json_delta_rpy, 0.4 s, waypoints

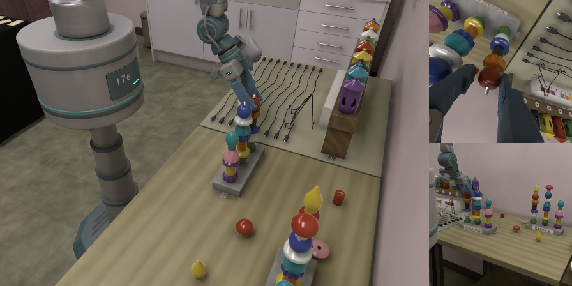R 548 140 212, 57 6 -82, -11 99 -1, 48. Base. Camera 829 -688 731, -36 69 -62, 89 46 0

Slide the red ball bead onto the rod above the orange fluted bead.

{"arm": {"position": {"x": -4.7, "y": 0.0, "z": 4.4}, "rotation": {"roll": 0.0, "pitch": 0.1, "yaw": 0.0}}}
